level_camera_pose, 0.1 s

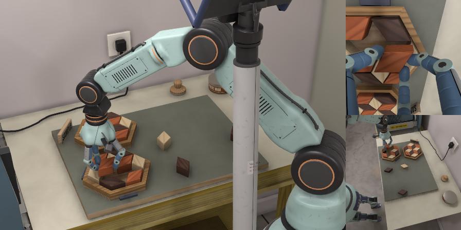R -213 1011 1273, -1 100 1, -100 -1 10, 31, tips 0 -41 147, 12 8 145, -12 9 145. Base. Camera 1111, -1 55 83, 100 1 0
R447753568499600501400499510031t500500500i500500500m500500500 B500500500

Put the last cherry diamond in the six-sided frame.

R447753568501600500401501512016t500507499i499497499m502494499
